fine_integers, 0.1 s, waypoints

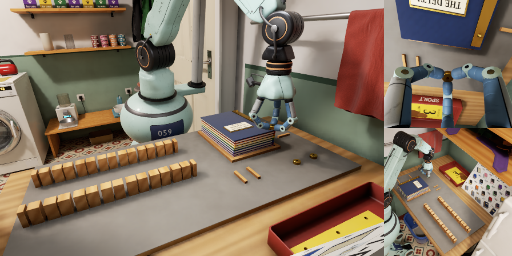R 454 177 107, 1 0 -100, 36 93 0, 15, tips 0 -16 132, 13 8 132, -13 7 132. Base. Camera 884 -243 363, -84 36 -40, 41 91 -4
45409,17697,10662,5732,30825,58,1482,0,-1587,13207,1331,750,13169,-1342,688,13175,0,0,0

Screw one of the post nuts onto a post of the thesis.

41148,18913,10677,-5010,31000,-20,25,0,-1183,12999,733,444,12809,-741,375,12808,-66,-11,0
